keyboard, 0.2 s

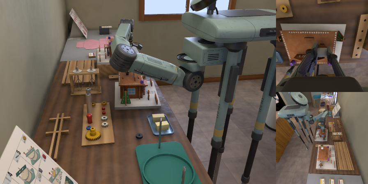R -60 521 1355, 0 100 0, -8 0 100, 24. Base. Camera 678, 0 45 89, 100 -1 0

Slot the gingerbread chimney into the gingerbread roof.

> f5 x24
